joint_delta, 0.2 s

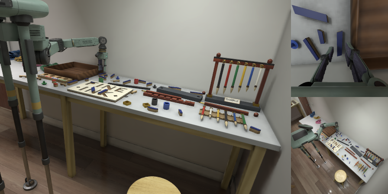R joints -45 94 83 81 87 97 140, 812 45 865, 0 0 -100, -7 100 0, 34. Torso joints 618. Base. Camera -377 -1112 1243, 81 46 -36, 52 -85 8

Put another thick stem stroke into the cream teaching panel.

R499496504504503496498500 B500500500
